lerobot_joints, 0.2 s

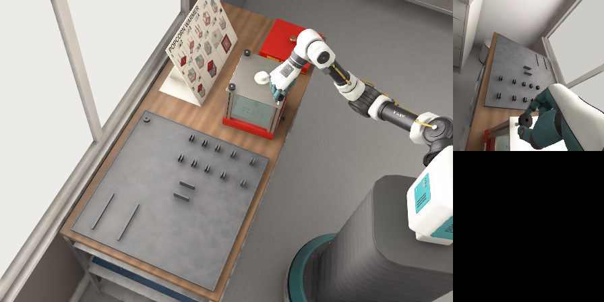R joints 44 43 98 72 -106 -28, 511 -370 264, 0 0 -100, 66 75 0, 11, tips 16 29 124, 15 64 125, 7 45 63, -10 43 56, -22 42 51. Torso joints 342. Base. Camera 656 686 1583, 1 -52 -86, -99 -14 8
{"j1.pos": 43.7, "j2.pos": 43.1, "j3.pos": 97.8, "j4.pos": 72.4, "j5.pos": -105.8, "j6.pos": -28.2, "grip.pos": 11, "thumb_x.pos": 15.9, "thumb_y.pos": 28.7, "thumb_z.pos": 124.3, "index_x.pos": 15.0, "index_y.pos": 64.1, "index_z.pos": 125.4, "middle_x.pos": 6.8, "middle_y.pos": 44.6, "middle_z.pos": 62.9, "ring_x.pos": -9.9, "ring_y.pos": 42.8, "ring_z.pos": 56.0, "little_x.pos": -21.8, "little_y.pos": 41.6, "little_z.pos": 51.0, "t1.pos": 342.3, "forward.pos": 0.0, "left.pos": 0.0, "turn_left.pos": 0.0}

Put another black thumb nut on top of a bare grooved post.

{"j1.pos": 43.5, "j2.pos": 43.2, "j3.pos": 98.0, "j4.pos": 72.6, "j5.pos": -105.6, "j6.pos": -28.1, "grip.pos": 0, "thumb_x.pos": 17.3, "thumb_y.pos": 44.4, "thumb_z.pos": 120.0, "index_x.pos": 17.0, "index_y.pos": 48.8, "index_z.pos": 120.7, "middle_x.pos": 6.8, "middle_y.pos": 44.6, "middle_z.pos": 62.8, "ring_x.pos": -10.0, "ring_y.pos": 43.0, "ring_z.pos": 55.8, "little_x.pos": -21.4, "little_y.pos": 41.6, "little_z.pos": 51.0, "t1.pos": 342.3, "forward.pos": 0.1, "left.pos": 0.0, "turn_left.pos": 0.0}
